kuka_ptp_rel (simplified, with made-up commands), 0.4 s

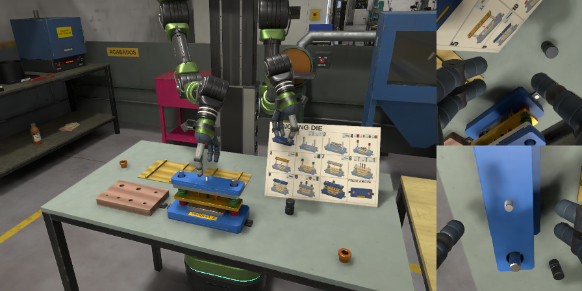R joints -35 40 67 -25 -76 -143, 652 125 1078, 0 -1 -100, -100 6 0, 84, tips 0 -51 146, 12 50 147, -12 50 147. L joints 13 5 132 -18 -99 -161, 461 340 1123, 0 0 -100, 77 64 0, 41, tips 0 29 145, 12 -28 146, -12 -29 147. Torso joints 755. Base. Camera 1504 453 1540, -87 -29 -40, -31 95 -2

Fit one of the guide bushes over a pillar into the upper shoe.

R: PTP_REL {A1 0.09, A2 -0.18, A3 0.41, A4 0.30, A5 0.06, A6 -0.07}
R: GRIP(84.5)
